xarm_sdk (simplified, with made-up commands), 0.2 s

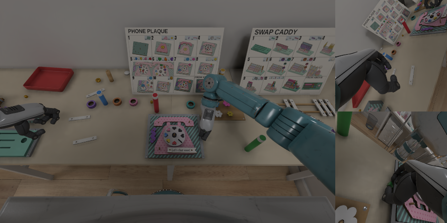R 410 -159 780, 0 0 -100, -96 28 0, 14, tips 18 27 107, 17 67 108, 7 44 74. L 345 384 947, 0 1 -100, -86 50 0, 12, tips 17 -27 106, 18 -66 108, 6 -43 74. Base. Head 0 57. Camera 125 0 1387, 54 0 -84, 0 -100 0
right.set_servo_cartesian([410.4, -159.2, 780.2, 180.0, 0.2, -106.3])
right.set_gripper_position(121)
right.move_thumb(17.9, 26.9, 106.7)
right.move_index(17.4, 67.2, 107.7)
right.move_middle(6.6, 43.9, 73.7)
left.set_servo_cartesian([344.9, 383.6, 947.0, 179.9, 0.3, -120.2])
left.set_gripper_position(110)
left.move_thumb(17.4, -27.4, 106.3)
left.move_index(17.6, -66.4, 107.7)
left.move_middle(5.9, -43.1, 74.0)
base.move(0.0, 0.0, 0.0)
head.move(0.0, 57.2)

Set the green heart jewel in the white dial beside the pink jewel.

right.set_servo_cartesian([410.5, -159.2, 780.4, 180.0, 0.2, -106.3])
right.set_gripper_position(61)
right.move_thumb(17.9, 31.9, 106.7)
right.move_index(18.4, 62.2, 107.7)
right.move_middle(6.6, 43.9, 73.8)
left.move_thumb(17.3, -27.2, 106.3)
left.move_middle(5.7, -43.4, 73.6)
